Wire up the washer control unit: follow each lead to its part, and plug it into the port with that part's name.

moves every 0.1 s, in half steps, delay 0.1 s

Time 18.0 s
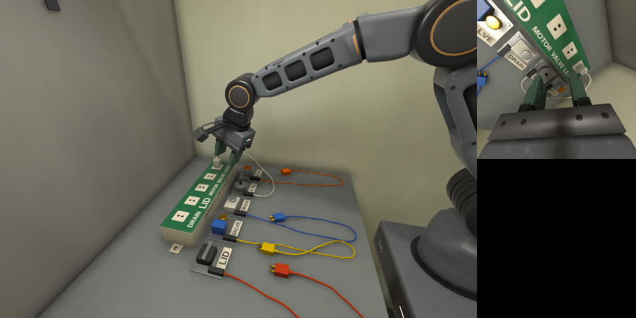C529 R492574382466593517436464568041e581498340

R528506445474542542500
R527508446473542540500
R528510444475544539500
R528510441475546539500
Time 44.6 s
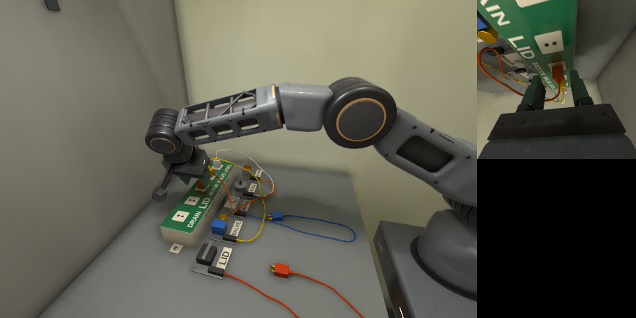C529 R472582374513589543405500530046e547528338

R537454463473512531500
R542478463466520539500
R539490462463524543500
R536496464465528542500
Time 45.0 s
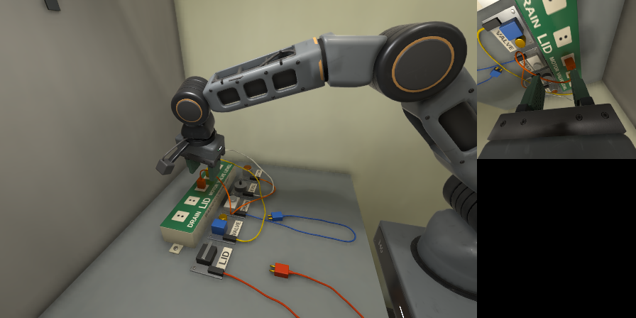C529 R480574365490597521412481544046e566506337

R535500467464534540500
R537502466466536539500
R537504466470538538500
R535506462471542535500
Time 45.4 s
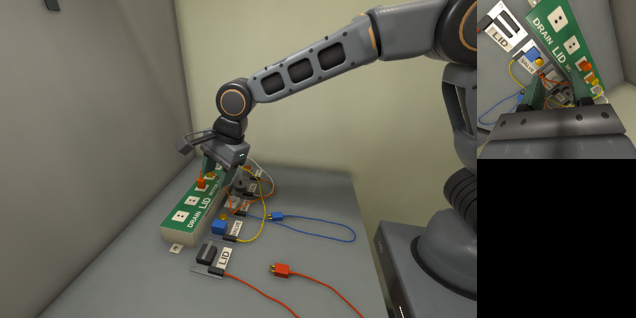C529 R487574359467594505431472567046e578498335

R535508462471544535500
R535508462472544534500
R537508461474544533500
R537508459476546532500
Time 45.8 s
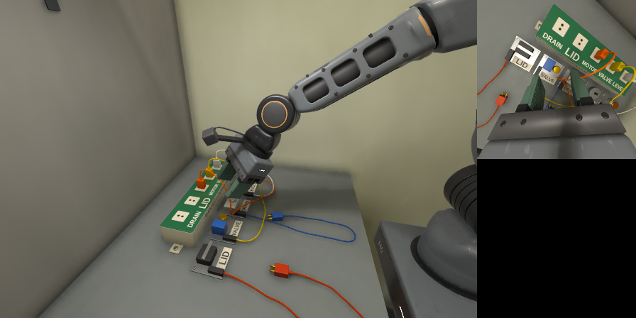C529 R495575351445583501465475590046e592492332

R538510456476548532500
R540512451478550531500
R541516448480552530500
R545518442483552529500
